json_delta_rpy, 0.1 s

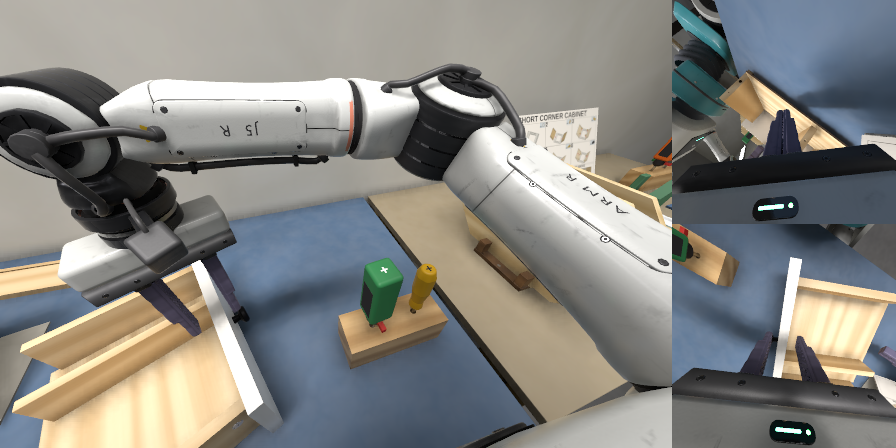R 365 92 164, 1 -3 -100, -35 94 -3, 44. L 289 384 48, -3 -89 -45, 62 33 -71, 0. Base. Camera 151 -26 468, 73 -23 -64, -30 -95 0

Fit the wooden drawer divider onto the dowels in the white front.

{"right": {"position": {"x": -0.1, "y": 0.0, "z": -5.0}}, "left": {"grip": 0.04}}
